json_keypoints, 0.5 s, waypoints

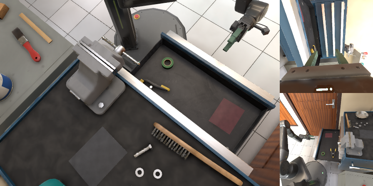R 354 -410 738, -71 -70 0, 0 0 100, 60. Camera 27 -858 1551, -9 31 -95, 99 -7 -12
{"arm": {"points": [439.8, -326.1, 737.7, 354.1, -410.2, 697.9, 354.3, -410.2, 777.8]}}

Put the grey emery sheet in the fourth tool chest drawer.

{"arm": {"points": [439.7, -326.3, 784.2, 353.9, -410.4, 744.4, 354.1, -410.4, 824.3]}}
